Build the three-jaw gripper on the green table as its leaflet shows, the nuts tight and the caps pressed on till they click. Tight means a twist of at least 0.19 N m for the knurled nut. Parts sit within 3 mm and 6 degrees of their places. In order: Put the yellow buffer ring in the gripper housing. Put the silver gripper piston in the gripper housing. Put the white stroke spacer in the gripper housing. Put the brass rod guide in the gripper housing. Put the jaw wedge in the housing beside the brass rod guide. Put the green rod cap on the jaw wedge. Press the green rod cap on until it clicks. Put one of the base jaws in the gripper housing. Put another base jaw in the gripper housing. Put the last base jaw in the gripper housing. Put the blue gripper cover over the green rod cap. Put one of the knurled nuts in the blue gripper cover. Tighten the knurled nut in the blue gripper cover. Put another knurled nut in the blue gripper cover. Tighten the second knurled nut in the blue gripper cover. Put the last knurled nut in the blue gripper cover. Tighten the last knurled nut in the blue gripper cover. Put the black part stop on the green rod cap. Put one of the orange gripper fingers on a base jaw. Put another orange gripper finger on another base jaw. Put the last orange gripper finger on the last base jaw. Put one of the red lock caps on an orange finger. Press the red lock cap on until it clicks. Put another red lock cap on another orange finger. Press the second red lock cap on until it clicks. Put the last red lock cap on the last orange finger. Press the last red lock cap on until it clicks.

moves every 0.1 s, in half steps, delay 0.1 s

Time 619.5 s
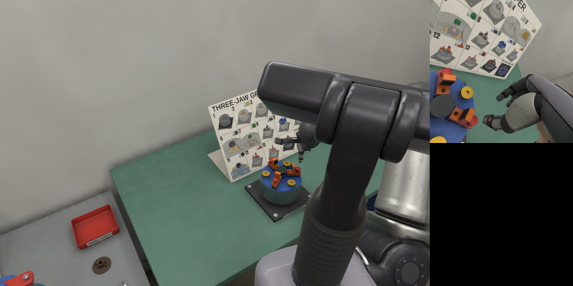C540 R564678434500600500526500597018t513518605i512560605m505536562r492534555e591586363

R488464487503502500500t500497500i500503500
R476436482t500489500i500511500
R468416479t500485500i500515500e502466460
R473404467500502500500e512464448
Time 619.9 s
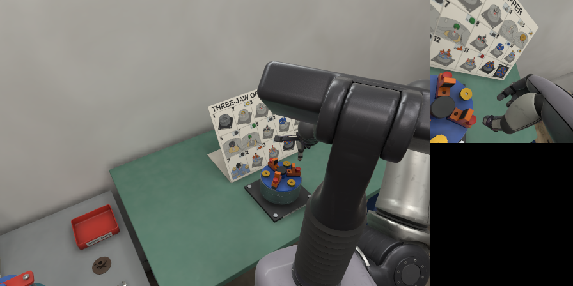C540 R562672432500600501527499596027t513512605i512567606m505537563r492534555e591581359

R485404456e526464438
R498414446t500498499e534468432
R506426443500498500500
R507446448
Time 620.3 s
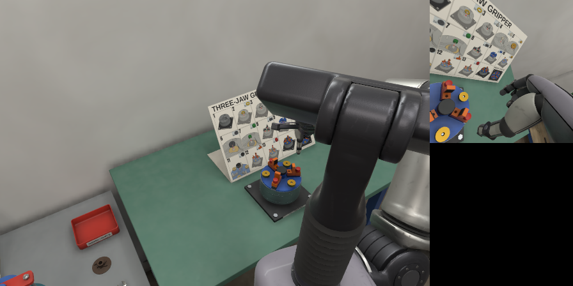C540 R560656425500600501527499596040t513503605i512576606m505537563r492534555e595576348

R505464460
R502482476498498499500
hold
hold
